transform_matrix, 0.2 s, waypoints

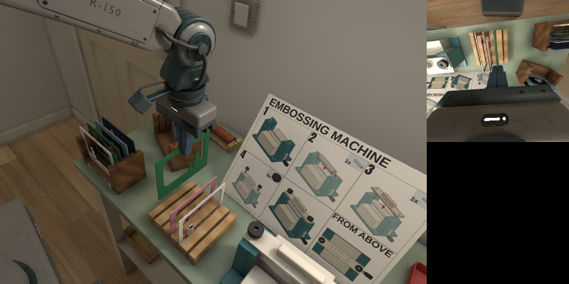R 467 -43 240, 1 0 -100, -10 99 0, 1. Camera 226 -351 608, 54 51 -66, 74 -67 8
matrix: -0.995 -0.101 0.006 0.467 -0.101 0.995 -0.001 -0.043 -0.006 -0.002 -1.000 0.240; gripper: 0.001

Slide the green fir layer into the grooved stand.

matrix: -0.996 0.091 0.009 0.484 0.091 0.996 0.005 -0.013 -0.008 0.006 -1.000 0.271; gripper: 0.000
